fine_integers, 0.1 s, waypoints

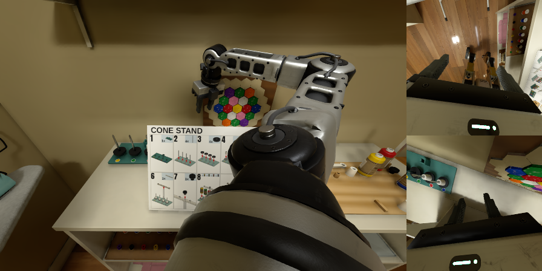R 310 -608 262, 26 -18 -95, -56 -83 0, 42. L 341 146 309, 0 0 -100, 0 -100 0, 110. Base. Head -66 35. Camera 77 -80 535, 33 -74 -58, -91 -41 0
31019,-60751,26203,28788,-8834,4634,4234,34086,14640,30850,-31409,0,30,11000,0,0,0,-11481,6194

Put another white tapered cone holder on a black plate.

30980,-60708,26252,28791,-8838,4648,4234,34017,14620,30880,-31411,3,9,11000,-6031,501,-1720,-11463,6189
